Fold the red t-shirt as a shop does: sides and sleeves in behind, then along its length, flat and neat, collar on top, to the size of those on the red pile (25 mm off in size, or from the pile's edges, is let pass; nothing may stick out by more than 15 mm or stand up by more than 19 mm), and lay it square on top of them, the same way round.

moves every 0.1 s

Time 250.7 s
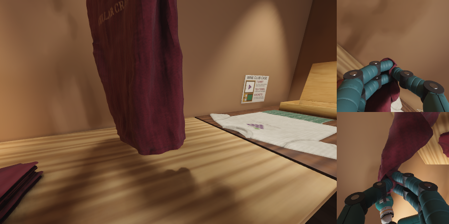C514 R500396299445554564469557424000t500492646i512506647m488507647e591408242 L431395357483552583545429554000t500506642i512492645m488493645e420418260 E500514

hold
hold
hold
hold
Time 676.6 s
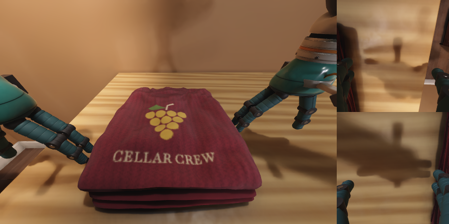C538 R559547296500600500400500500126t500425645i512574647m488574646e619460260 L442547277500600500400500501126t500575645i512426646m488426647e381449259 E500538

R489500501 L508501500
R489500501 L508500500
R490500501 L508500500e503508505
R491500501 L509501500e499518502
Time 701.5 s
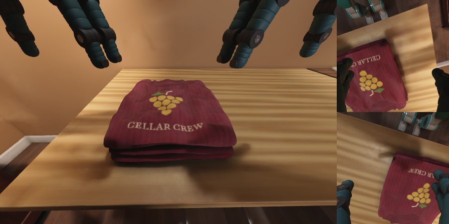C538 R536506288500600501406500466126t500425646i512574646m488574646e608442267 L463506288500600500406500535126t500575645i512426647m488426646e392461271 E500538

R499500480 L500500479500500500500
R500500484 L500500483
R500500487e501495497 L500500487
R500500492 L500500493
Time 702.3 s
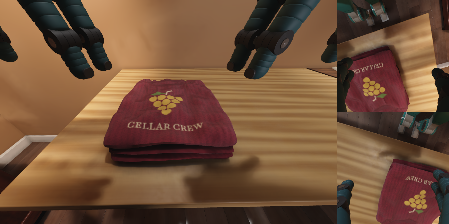C538 R536506281500600500406500466126t500425646i512574646m488574646e609440265 L464506281500600500406500535126t500575645i512426647m488426646e391461270 E500538

hold
hold
hold
hold
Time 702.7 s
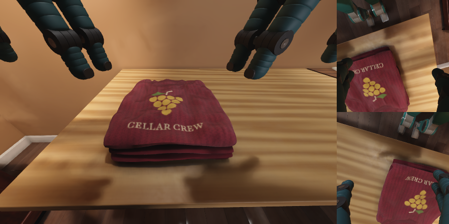C538 R536506281500600500406500466126t500425646i512574646m488574646e609440265 L464506281500600500406500535126t500575645i512426647m488426646e391461270 E500538

hold
hold
hold
hold
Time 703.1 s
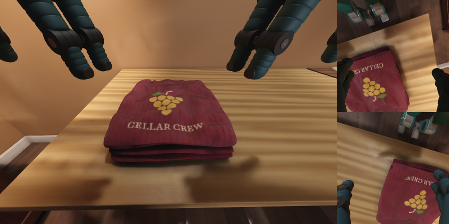C538 R536506281500600500406500466126t500425646i512574646m488574646e609440265 L464506281500600500406500535126t500575645i512426647m488426646e391461270 E500538

done
